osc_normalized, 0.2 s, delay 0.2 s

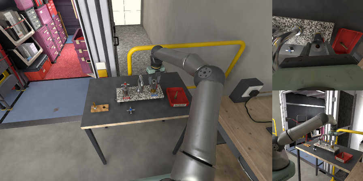R 679 -87 153, 0 0 -100, 17 -98 0, 50. Base. Head -8 44. Camera 14 138 737, 71 -11 -70, -15 -99 0

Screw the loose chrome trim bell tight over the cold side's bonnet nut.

[-0.005, 0.003, -0.081, 0.000, 0.000, 0.000, 0.27, 0.000, 0.000, 0.000, 0.000, 0.000]
